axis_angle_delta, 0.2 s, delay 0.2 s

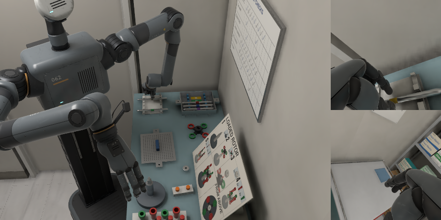R 627 -55 471, 0 0 -100, 100 0 0, 96, tips 17 -13 122, 29 106 124, 6 107 125, -18 107 121. L -75 457 39, 0 0 -100, 98 -20 0, 4, tips 17 -32 124, 25 -60 125, 6 -44 75, -13 -41 67. Base. Camera 1101 -245 1175, -61 42 -67, 58 81 -2

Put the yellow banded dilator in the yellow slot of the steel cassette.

left position: 0.1 0.0 -1.5; gripper: 0.4; thumb: 0.0 0.0 0.0; index: 0.0 0.0 0.0; middle: 0.0 0.0 0.0; ring: 0.0 0.0 0.0
base: 0.0 0.0 0.0
